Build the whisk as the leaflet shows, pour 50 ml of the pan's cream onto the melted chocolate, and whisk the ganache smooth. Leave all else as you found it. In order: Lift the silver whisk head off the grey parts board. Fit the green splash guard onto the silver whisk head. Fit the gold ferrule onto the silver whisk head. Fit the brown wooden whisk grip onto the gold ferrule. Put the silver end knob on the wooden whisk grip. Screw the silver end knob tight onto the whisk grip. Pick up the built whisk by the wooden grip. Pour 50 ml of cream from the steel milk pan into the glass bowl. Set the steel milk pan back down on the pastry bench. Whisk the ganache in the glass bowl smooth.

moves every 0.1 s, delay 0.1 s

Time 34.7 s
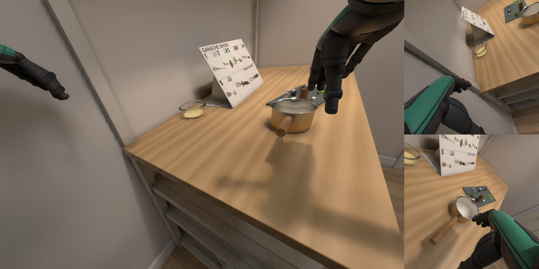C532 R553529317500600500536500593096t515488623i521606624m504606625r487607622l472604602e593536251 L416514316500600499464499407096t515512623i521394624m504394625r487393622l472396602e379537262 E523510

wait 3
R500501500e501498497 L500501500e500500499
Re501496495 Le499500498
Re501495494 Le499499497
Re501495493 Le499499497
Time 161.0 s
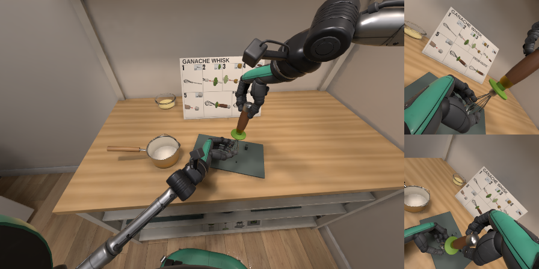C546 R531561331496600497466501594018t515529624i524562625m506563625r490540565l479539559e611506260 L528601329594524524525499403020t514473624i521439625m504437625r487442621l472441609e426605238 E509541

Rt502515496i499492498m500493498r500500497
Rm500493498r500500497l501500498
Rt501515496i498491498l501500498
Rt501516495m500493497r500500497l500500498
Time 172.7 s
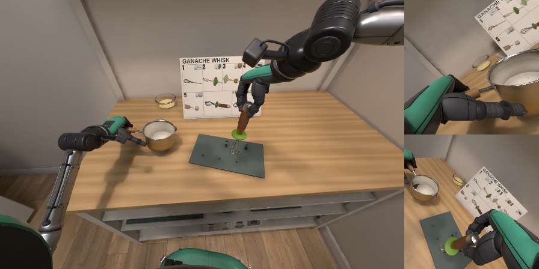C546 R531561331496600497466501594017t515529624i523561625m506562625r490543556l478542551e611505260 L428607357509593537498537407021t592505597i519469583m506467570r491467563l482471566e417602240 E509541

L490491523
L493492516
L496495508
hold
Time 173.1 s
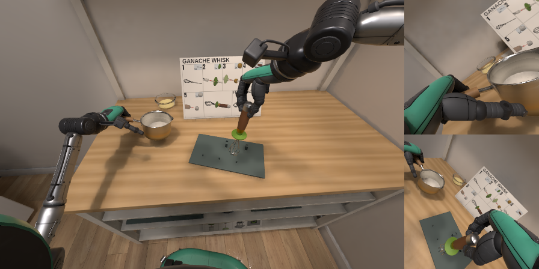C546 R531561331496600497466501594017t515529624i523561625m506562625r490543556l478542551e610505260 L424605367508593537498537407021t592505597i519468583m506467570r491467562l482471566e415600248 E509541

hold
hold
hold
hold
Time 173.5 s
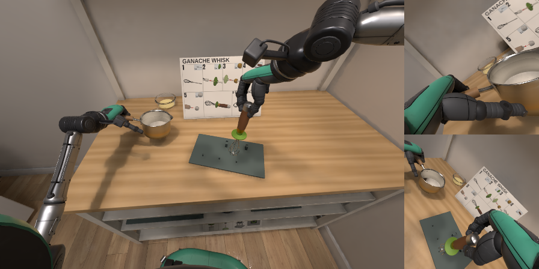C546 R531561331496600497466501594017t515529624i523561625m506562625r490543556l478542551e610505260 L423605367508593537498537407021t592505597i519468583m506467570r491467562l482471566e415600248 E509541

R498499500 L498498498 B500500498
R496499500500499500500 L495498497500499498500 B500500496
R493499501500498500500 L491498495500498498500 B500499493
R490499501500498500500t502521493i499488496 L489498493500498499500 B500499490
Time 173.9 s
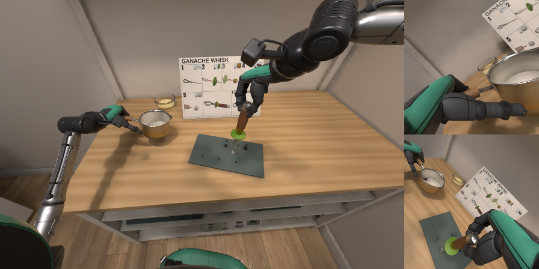C546 R530561331496600497465501594017t515529624i523561625m506562625r490543556l478542551e610505260 L422605366509593537500537407021t592505597i519468583m506467570r491467562l482471566e415600247 E509541

R489499502501497500500 L486498492500497499500 B500499487
R487499503501497500500 L483498490500497499500 B500499484
R484499503500497500500 L481498489500497499500 B500498482
R483499502500496501500 L479498488500496499500 B500498480
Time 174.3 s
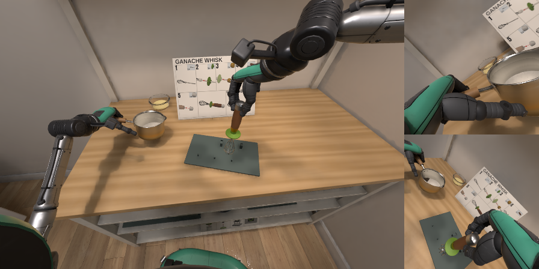C546 R525561333497600498462501592017t514529624i524561625m506562625r490543556l478542551e606504264 L415605363507592537503537407021t592505597i519468583m506467570r491467562l482471566e414599243 E509541

R482499502500495501500 L478498486500495499500 B500498479
R481499502500496500500e487496510 L478498485500496499500 B500498478
R481499502500496500500e486495510 L477498485500496499500 B501498477
R481499502500496500500 L477499484500495499500 B501498477
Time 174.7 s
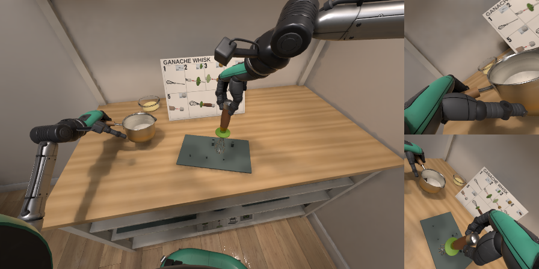C546 R517561334497600497456501590017t514530624i524561625m506562625r490543556l478542551e601503268 L405604357505592538509537408021t592505597i519468583m506467570r491467562l482471566e412599238 E509541

R481499502500495500500 L478499484500495499500 B500498478
R482500500500496500500 L480499485500496499500 B500499479
R483499500501496501500 L481497485500496499500 B500499480
R483499500501496501500 L482499486500496499500 B500498482
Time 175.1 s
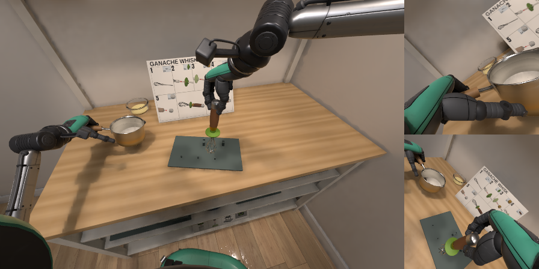C546 R508561335497600497450501587016t514530624i524561625m506562625r490543556l478542551e595504273 L396605351502592538516537409021t592505597i519468583m506467570r491467562l482471566e412599232 E509541

R486499500500497500500 L485499488500497499500 B500498484
R490499500500498500500 L488498489500498499500 B500499486
R492500500500498500500t503521493i497488495 L491498491500498499500 B500499489
R493499499 L493498493 B500499492
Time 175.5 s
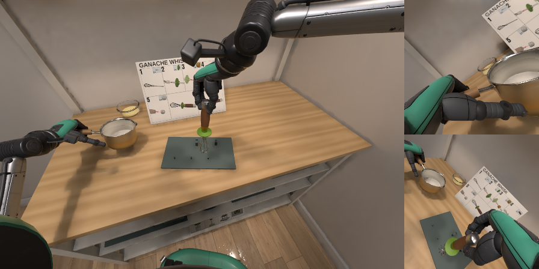C546 R503561335497600497446501584017t514530624i524561625m506562625r490543556l478542551e592504276 L389605346501593538520537409021t592505597i519468583m506467570r491467562l482471566e412598228 E509541

R496499499500499500500 L496498496 B500500495
hold
hold
hold
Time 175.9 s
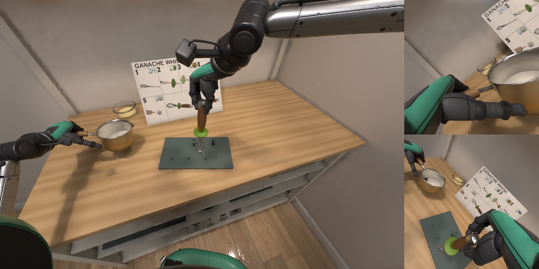C546 R501561335497600497445501584017t514529624i523561625m506562625r490543556l478542551e591504277 L388605344500593538520537409021t592505597i519468583m506467570r491467562l482471566e411598227 E509541

R500499499
L500498500501499499500
hold
hold
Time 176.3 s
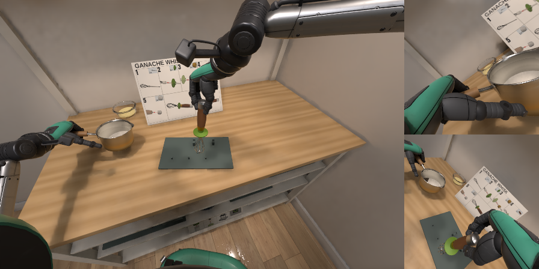C546 R501561335497600497445501584017t514529624i523561625m506562625r490543556l478542551e591504277 L388605344500592538521537410021t592505597i519468583m506467570r491467562l482471566e412598227 E509541

hold
hold
Re500502500 L500497499e498503501
R500498499e501505500 Le497506502
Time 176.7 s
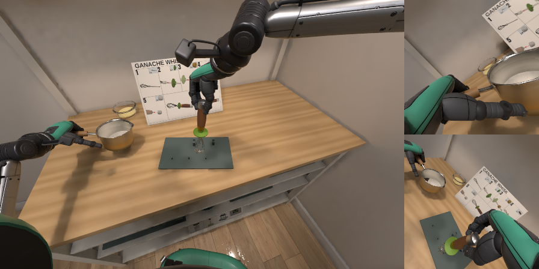C546 R501561335497600497445501584017t514529624i523561625m506562625r490543556l478542551e591504276 L388605344500592538521537410021t592505597i519468583m506467570r491467562l482471566e412599227 E509541

Re501508500 Le496509503
Re502509500 L501497500e495511505
Re502512501 L501497500e495514506
Re502513501 Le494515507
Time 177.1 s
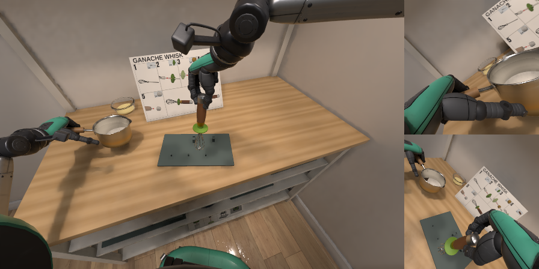C547 R501555333497600497445501584017t514529624i523561625m506562625r490543556l478542551e591503275 L388599342500592538521537410021t592505597i519468583m506467570r491467562l482471566e410598227 E509541

Re501514501 Le493516507
Re501515502 Le492516508
Re501516503 Le492516508
Re501515503 Le492516509
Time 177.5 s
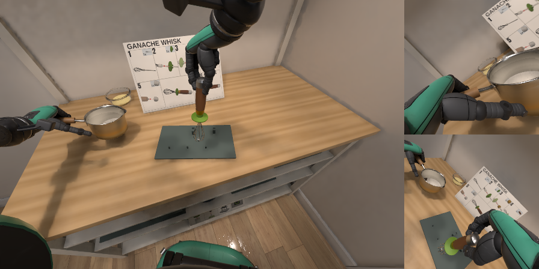C550 R500545329497600497445501584017t514529624i523561625m506562625r490543556l478542551e591499272 L387589338500592538521537410021t592505597i519468583m506467570r491467562l482471566e406595226 E509541

R501499500e500515503 Le492516509
Re500514503 Le492515509
Re500513503 L501498500e494513508
R500499499e500511503 Le495510507
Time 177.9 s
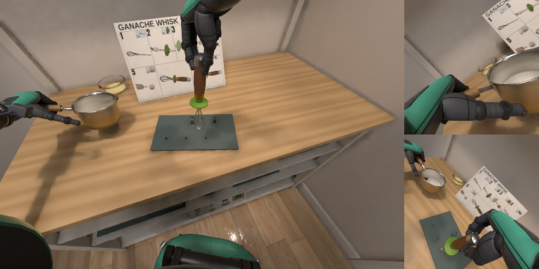C552 R499535324497600497445501583017t514529624i523561625m506562625r490543556l478542551e591495269 L386578334500592538521537410021t592505597i519468583m506467570r491467562l482471566e402591225 E509541

R500500499e499508502 Le496508505
Rt504521493e499506502 L500499499
hold
hold
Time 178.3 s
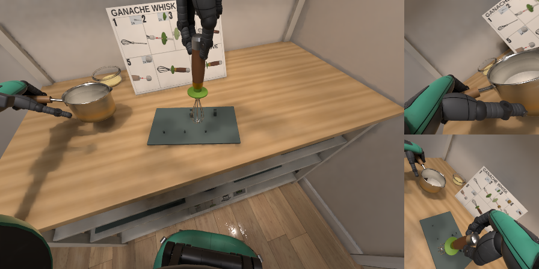C553 R499530322497600497445501583017t515529624i523561625m506562625r490543556l478542551e590493267 L386573332500592538521537410021t592505597i519468583m506467570r491467562l482471566e400588224 E509541

hold
E507495
E530480
E562459
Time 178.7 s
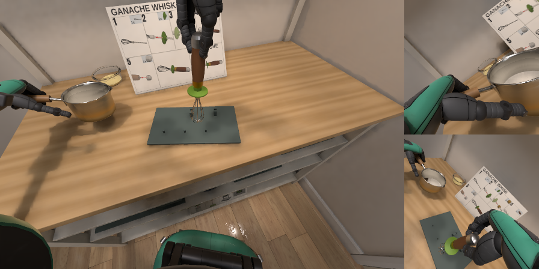C553 R500530322497600497446501584017t515529624i523561625m506562625r490543556l478542551e591493266 L387574333500592538520537409021t592505597i519468583m506467570r491467562l482471566e400588226 E510541

E592440
E606430
E600434
E574451
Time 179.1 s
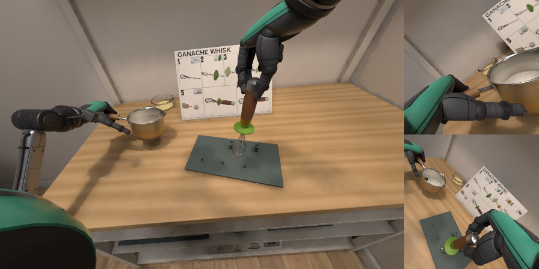C537 R534536314496600498480501598017t515529624i523561625m506562625r490543556l478542551e598499229 L433580365514592535486537408021t592505597i519468583m506467570r491467562l482471566e406594260 E531526

hold
hold
hold
hold
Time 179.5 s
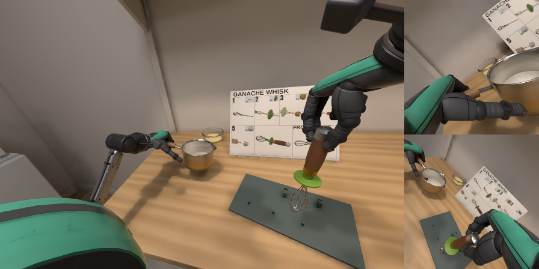C528 R550540305496600499499501600017t515529624i523561625m506562625r490543556l478542551e597503210 L460584375520593532468537413021t592505597i519468583m506467570r491467562l482471566e414598277 E542519

hold
hold
hold
R500500504500501500500 L500495507500500500500
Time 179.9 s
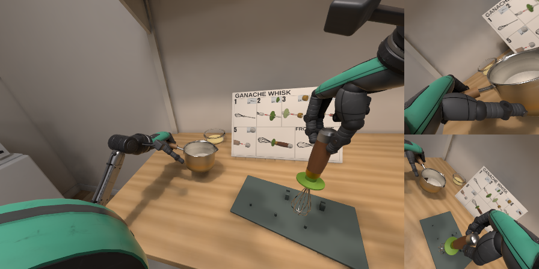C528 R550540305496600499500501600017t515529624i523561625m506562625r490543556l478542551e597503209 L461584375521593532468537413021t592505597i519468583m506467570r491467562l482471566e414598277 E542519

R499501510 L499491517501499501500
R499502515500502500500 L499488527501499503500
R499503517500502500500 L499486533501499505500
R498503520500502500500 L499483539502499506500
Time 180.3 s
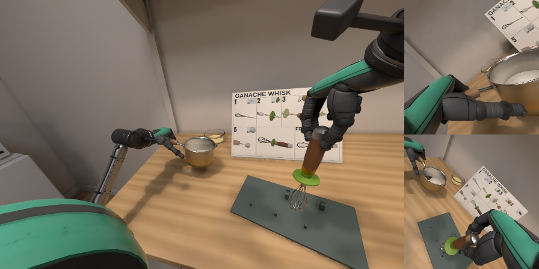C528 R550541310496600499502501600017t515529624i523561625m506562625r490543556l478542551e594503214 L460580384516593533467537413021t592505597i519468583m506467570r491467562l482471566e413592288 E542519

R498503523500503500500 L499481542503499506500
R498504526501503500500t502521493 L499480544503498506500
R498504529501504500500 L499480545503498506500
R497504530500504500500 L499479545503499506500
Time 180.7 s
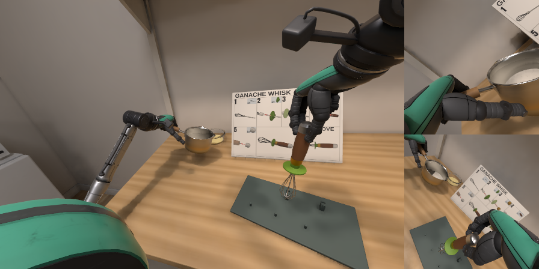C528 R549543321496600499506501600017t515529624i523561625m506562625r490543556l478542551e589505224 L459573403504593536465535413021t592505597i519468583m506467570r491467562l482471566e412578303 E542519

R497505529500504500500 L499479544503499506500
R498504525501503500500e484502518 L499481540503498505500e507462525
R499503520501502500500 L498483536503498504500e514473522
R499501517501502500500 L498485534503499504500e524485522
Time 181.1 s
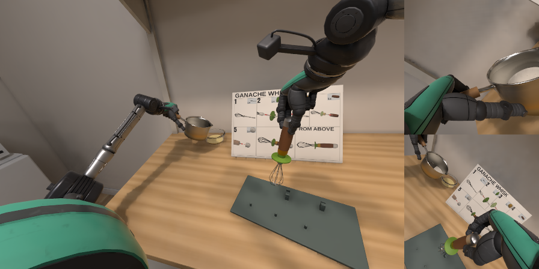C528 R548545333495600499511502599017t515529624i523561625m506562625r490543556l478542551e581506233 L458566422494592539463534414021t592505597i519468583m506467570r491467562l483471566e415561314 E542519

R499502517501502500500 L498485535502499505500e533492521
R499502516501502499500 L500487532502499504500e536493521
R499502513500502499500 L502489525502500503500
R499500508e494507508 L502491516502500502500
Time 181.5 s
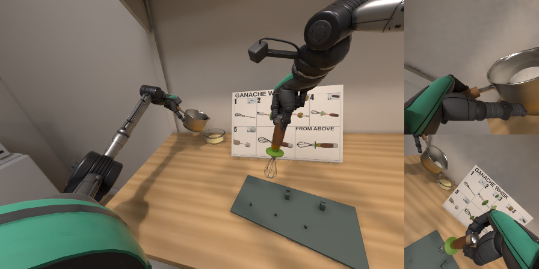C528 R548546341496600499514502599017t515529624i523561625m506562625r490543556l478542551e576508238 L456560436486590541462533414022t592505597i519468583m506467570r491466562l483471566e429557323 E542519

R499499503501501500500
hold
L502498499
hold
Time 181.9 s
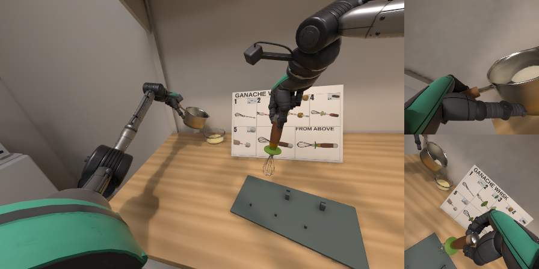C528 R548546343496600499515501599017t515529624i523561625m506562625r490543556l478542551e575510240 L456559440484589543461534414022t592505597i519468583m506467570r491466562l483471566e432557325 E542519

hold
hold
hold
R500498498 L500497497
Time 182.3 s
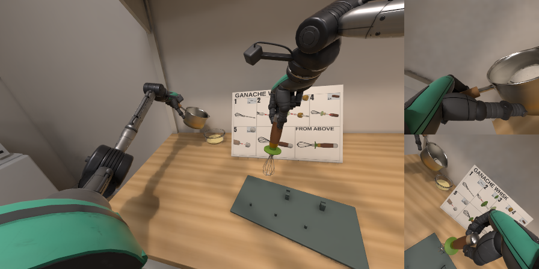C528 R548546343496600499515501599017t515529624i523561625m506562625r490543556l478542551e575510239 L457559440484589543461534414022t592505597i519468583m506467570r491466562l483471566e432557324 E542519

hold
R500498499 L500497498
R500498499
hold
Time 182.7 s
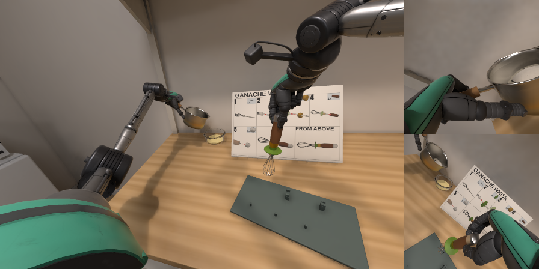C528 R548546342496600500515501599017t515529624i523561625m506562625r490543556l478542551e576509239 L457559439484589543461534414022t592505597i519468583m506467570r491466562l483471566e431557324 E542519

hold
L501499499500499502500
L502501499500499506500
L504503500501498509500
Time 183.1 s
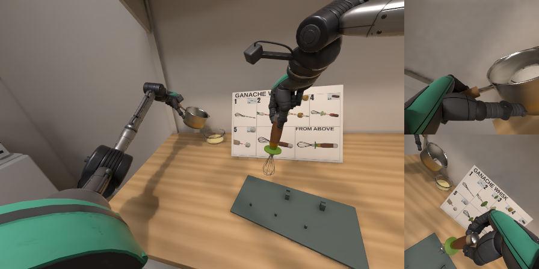C528 R548546342496600499515501599017t515529624i523561625m506562625r490543556l478542551e576509239 L457559439481588543461533414022t592505597i519468583m506467570r491466562l483471566e432557325 E542519

L504504500501497510500
L505503500501497511500
L506501500501498512500
L508499499501499512500
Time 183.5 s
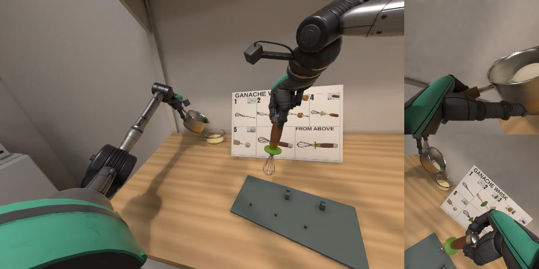C528 R548546342496600499515501599017t515529624i523561625m506562625r490543556l478542551e576509239 L458561440465583543459528413022t592505597i519468582m506467569r491466562l483471566e435557325 E542519

L510495499500499512500
L510492498500499511500r499498498
L510492498500500509500i500500498r498498498
L509493498500500508500i500500497r497498498
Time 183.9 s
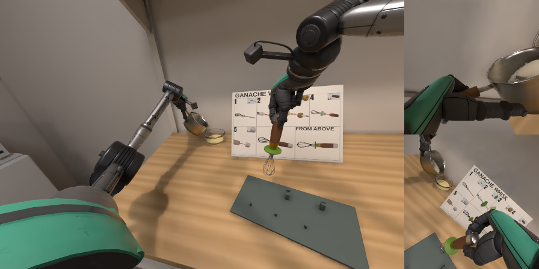C528 R548546342496600499515501599017t515529624i523561625m506562625r490543556l478542551e575509239 L461560440450575543455520413022t592505597i519469582m506467569r491466562l483471566e440556327 E542519

L509493499500500507500m500499499r497498498
L508494499500500506500m500499498
L508494499500500506500
L508494499500500506500
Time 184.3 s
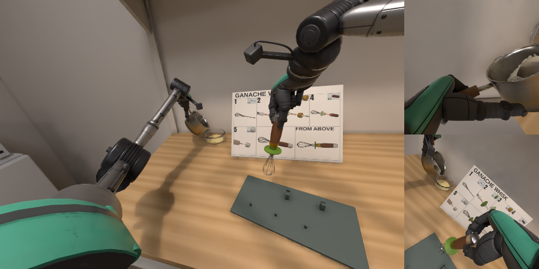C528 R548546342496600499515501599017t515529624i523561625m506562625r490543556l478542551e576509239 L465557440441568543453515413022t592505597i519468580m506466568r489466561l481471566e444555328 E542519

L509494498500500506500
L509495498500500506500
L509495499500500506500
Rt501521493i498488496 L509495499500500506500
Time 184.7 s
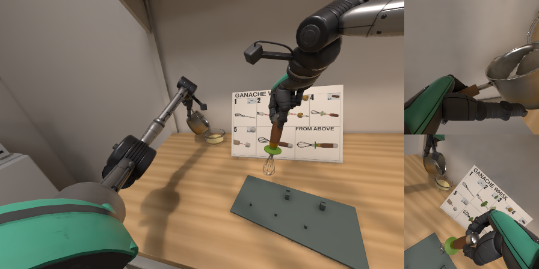C528 R548546342496600499515501599017t515529624i523561625m506562625r490543556l478542551e576509239 L468555440434562544452510413022t592505597i519468580m506466568r489466561l482471566e449554329 E542519

L510495498500500506500i500500499m500499499r502497498
L509495498500500506500i500500498
L509495499500500506500m500499499r502497498
L508495499500500505500i500500498m500499499r501497498
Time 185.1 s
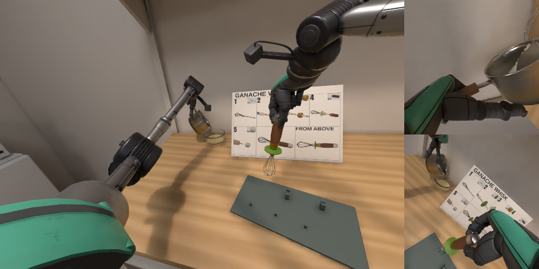C528 R548546342496600499515501599017t514530624i523561625m506562625r490543556l478542551e576509239 L472554440429555544451506413023t592505597i519468579m506465567r491464560l483471566e453553330 E542519

L508495498500500505500m500499499r500497498
L507495498500500504500i500500498m500499499r498498498
L504497499500500503500
L502498499
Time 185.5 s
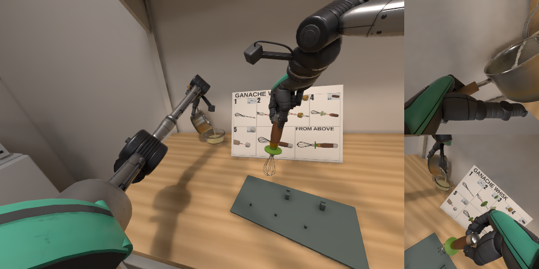C528 R548546342496600499515501599017t514530624i523561625m506562625r490543556l478542551e575509239 L475552440424549543451502413024t592505597i519467578m506464566r491464560l483471566e456552330 E542519

hold
hold
Rt503521493
hold
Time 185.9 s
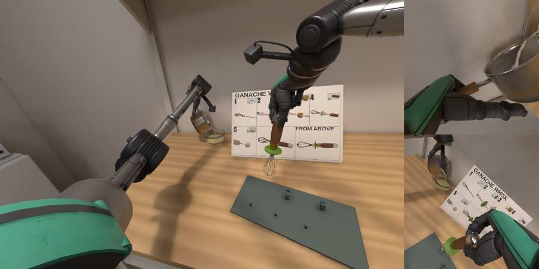C528 R548546342496600499515501599017t514530624i523561625m506562625r490543556l478542551e576509239 L475552440424548544451501413024t592505597i519467577m506464565r491464559l483471566e456552330 E542519

hold
hold
hold
hold
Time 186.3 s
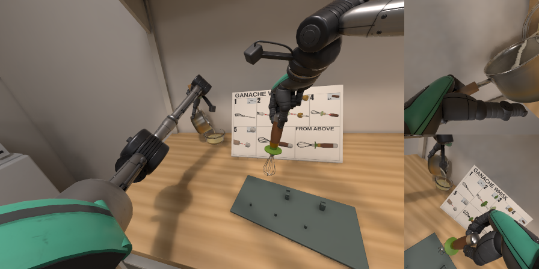C528 R548546342496600499515501599017t514530624i523561625m506562625r490543556l478542551e576509239 L475552440424548544451501413024t592505597i519467577m506464565r491464559l483471566e456552330 E542519

hold
hold
hold
hold
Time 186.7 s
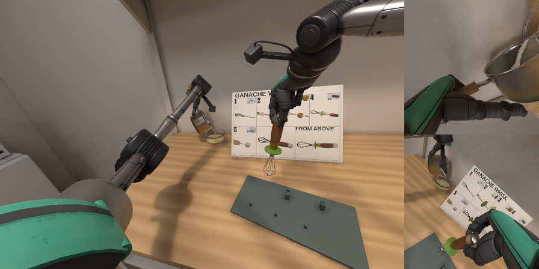C528 R548546342496600499515501599017t514530624i523561625m506562625r490543556l478542551e576509239 L475552440424548544451501413024t592505597i519467577m506464565r491464559l483471566e456552330 E542519

hold
hold
hold
Rt504521493
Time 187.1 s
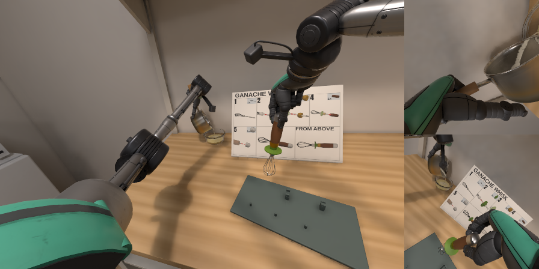C528 R548546342496600499515501599017t514530624i523561625m506562625r490543556l478542551e576509239 L475552440424548544451501413024t592505597i519467577m506464565r491464559l483471566e456552330 E542519

hold
hold
hold
hold
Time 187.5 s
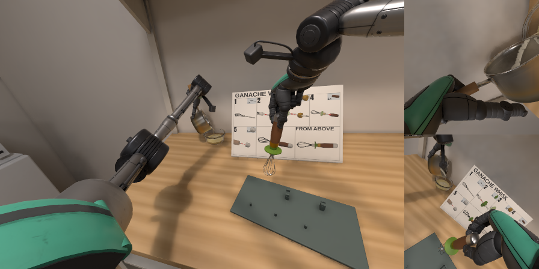C528 R548546342496600499515501599017t515530624i523561625m506562625r490543556l478542551e576509239 L475552440424548544451501413024t592505597i519467577m506464565r491464559l483471566e456552330 E542519

hold
hold
hold
hold
